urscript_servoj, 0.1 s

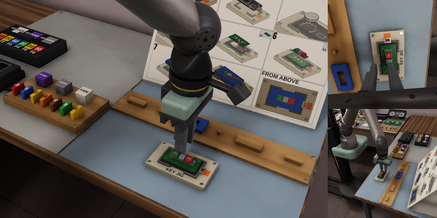R joints 14 33 -20 101 15 49 50, 497 -252 54, 0 0 -100, -100 1 0, 19. Torso joints 394. Camera 36 -449 510, 70 37 -61, 49 -87 3
servoj([0.2401, 0.5710, -0.3519, 1.7577, 0.2550, 0.8585, 0.8689])
rq_move(210)
set_torso([0.394])

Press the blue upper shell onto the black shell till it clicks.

servoj([0.1939, 0.6248, -0.3503, 1.6253, 0.2519, 0.9368, 0.9442])
